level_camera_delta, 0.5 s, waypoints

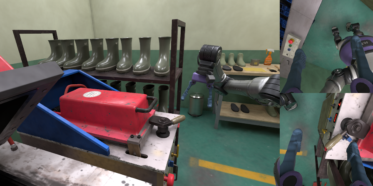R 240 288 632, -22 97 -10, -92 -17 35, 100. L 369 38 -107, 0 100 0, -41 0 91, 100. Camera 1384, -1 36 93, 100 3 0

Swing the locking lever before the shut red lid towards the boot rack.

done
